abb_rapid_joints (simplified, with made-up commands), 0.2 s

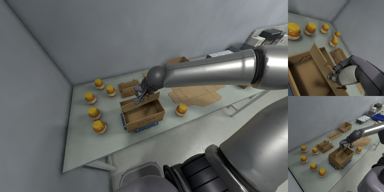R joints 169 41 27 132 -71 -41 47, 405 -102 984, -9 -3 -100, 95 30 -9, 0, tips 17 32 105, 18 44 104, 3 42 102, -8 34 56. Torso joints 686. Base. Camera 124 -26 1355, 62 -20 -76, -31 -95 0
MoveAbsJ [169.1,40.7,26.7,132.1,-70.9,-40.6,46.7], v10, fine, tool0;
g_MoveTo 0.0;
Set_thumb [16.5,32.3,104.8];
Set_index [17.6,44.0,103.9];
Set_middle [3.4,41.7,102.1];
Set_ring [-8.3,33.9,55.5];
Set_torso [686.3];
Set_base [0.0,0.0,0.0];

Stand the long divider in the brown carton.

MoveAbsJ [166.5,43.4,27.2,130.9,-70.1,-40.5,42.4], v60, fine, tool0;
g_MoveTo 0.4;
Set_thumb [16.2,39.9,102.5];
Set_index [17.3,39.2,101.9];
Set_middle [3.7,39.6,100.7];
Set_ring [-8.6,34.0,55.1];
